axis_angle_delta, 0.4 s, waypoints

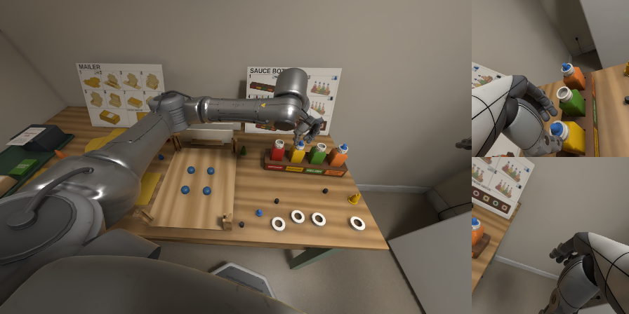R 538 -439 247, 0 0 -100, 100 0 0, 104, tips 9 -10 133, 25 112 135, 6 113 135, -11 113 131. L 607 -64 142, 0 0 -100, -72 70 0, 33, tips 14 -25 134, 25 -74 136, 7 -75 136, -11 -44 70. Base. Camera 129 24 530, 62 22 -75, 33 -94 0

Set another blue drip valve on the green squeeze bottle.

right position: 0.0 0.0 0.0; rotation: -1.00 -0.05 -0.07 0.1; middle: 0.0 0.0 0.0
left position: -1.6 0.5 2.3; rotation: 0.02 0.01 -1.00 3.8; gripper: 3.2; thumb: 0.0 -0.1 0.0; index: 0.0 0.0 0.0; middle: 0.0 -0.1 0.0; ring: 0.0 0.0 0.1
base: 0.0 0.0 0.0
